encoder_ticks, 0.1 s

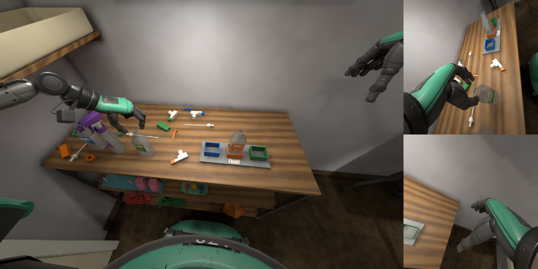R joints 72 79 -40 117 71 -89 42, 477 -351 355, 0 0 -100, 98 -18 0, 96, tips 15 -12 123, 21 106 124, 4 106 125, -13 107 122, -28 104 102. L joints 59 90 -60 117 108 -52 -37, 421 296 179, 0 0 -100, -57 82 0, 40, tips 15 -19 124, 24 -75 125, 7 -75 125, -10 -40 66, -22 -39 60. Torso joints 257. Base. Camera 128 9 543, 62 8 -78, 11 -99 -1
2870,2943,1593,3374,2860,1037,2524,96,15,-12,123,21,106,124,4,106,125,-13,107,122,-28,104,102,2720,3075,1366,3382,3277,1460,1628,40,15,-19,124,24,-75,125,7,-75,125,-10,-40,66,-22,-39,60,257,0,0,2048

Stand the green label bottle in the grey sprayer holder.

2870,2943,1593,3374,2860,1038,2523,96,15,-12,123,21,106,124,4,106,125,-13,107,122,-28,104,102,2716,3076,1362,3375,3284,1461,1607,40,15,-20,124,24,-75,125,7,-75,125,-10,-40,66,-21,-39,59,257,0,0,2048
